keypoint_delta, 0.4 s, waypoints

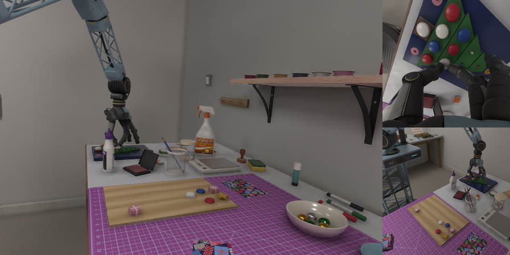R -341 273 1158, 0 100 0, 58 0 81, 6, tips 0 -16 176, 30 96 176, 0 13 178, -30 98 175. Camera 344, 1 15 99, 100 -7 0

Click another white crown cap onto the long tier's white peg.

R500507502504500504497500494t500507497i500500500m500489495r500500500
